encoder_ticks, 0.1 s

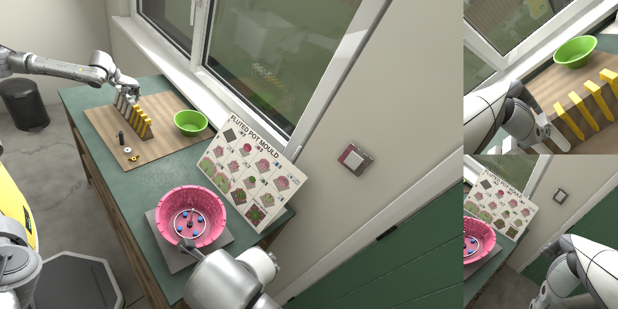R joints 59 124 -51 113 -69 56 -167, 449 -461 333, 0 0 -100, 100 0 0, 104, tips 9 -10 133, 25 112 135, 6 113 135, -11 113 131. L joints 23 84 -27 115 59 -59 45, 604 488 115, 0 0 -100, -100 -5 0, 10, tips 16 -32 134, 16 -68 135, 7 -47 73, -11 -44 64. Torso joints 652. Base. Camera 237 -513 867, 55 46 -70, 77 -60 22
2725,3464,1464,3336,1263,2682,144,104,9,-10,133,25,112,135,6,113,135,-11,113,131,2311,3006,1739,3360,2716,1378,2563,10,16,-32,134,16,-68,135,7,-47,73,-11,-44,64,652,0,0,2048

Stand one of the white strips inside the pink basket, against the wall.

2725,3465,1463,3336,1264,2682,144,104,9,-10,133,25,112,135,7,113,135,-11,113,131,2324,3019,1747,3365,2739,1366,2559,0,19,-68,118,23,-34,119,7,-47,70,-11,-45,61,652,0,0,2048
